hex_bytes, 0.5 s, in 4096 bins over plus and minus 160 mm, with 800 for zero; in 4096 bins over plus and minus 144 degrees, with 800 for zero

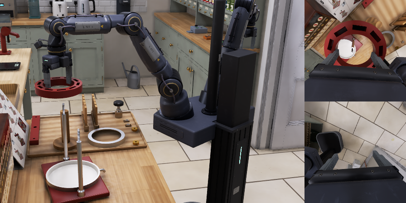R 573 538 2328, 0 100 0, 73 0 68, 110. L -346 498 1463, 0 100 0, 52 0 85, 101. Base. Camera 1704, 1 36 93, 100 -3 0

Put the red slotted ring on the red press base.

7FC7FE7FE80080080000030B4D48517FF8027E20BA800800800
